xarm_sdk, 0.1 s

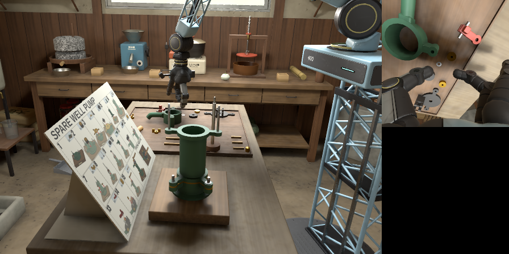R 594 -402 943, 0 -1 -100, 6 -100 1, 43, tips 0 -39 164, 30 125 156, 0 27 160, -30 125 157. Base. Camera 859 985 1392, -21 -90 -37, -98 21 2
arm.set_servo_cartesian([593.9, -401.7, 942.9, 179.3, 0.0, 3.6])
arm.set_gripper_position(239)
arm.move_thumb(0.0, -39.2, 163.8)
arm.move_index(30.3, 125.1, 156.4)
arm.move_middle(0.0, 26.9, 160.0)
arm.move_ring(-30.3, 124.9, 156.9)
base.move(0.0, 0.0, 0.0)

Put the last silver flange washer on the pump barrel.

arm.set_servo_cartesian([589.7, -393.2, 939.8, 179.9, 0.4, 1.6])
arm.set_gripper_position(177)
arm.move_thumb(0.0, -30.2, 157.8)
arm.move_index(30.3, 125.3, 156.1)
arm.move_middle(0.0, 24.0, 160.0)
arm.move_ring(-30.3, 124.6, 156.9)
